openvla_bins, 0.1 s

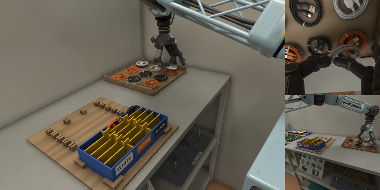R 130 -156 1105, 10 92 37, 78 -31 54, 5, tips 0 -15 158, 30 99 175, 0 13 160, -30 101 174. Base. Camera 1339, -5 -87 -49

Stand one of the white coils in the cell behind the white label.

127 130 116 129 114 131 0 128 128 128 128 128 128 128 128 128 128 126 129 128 128 128
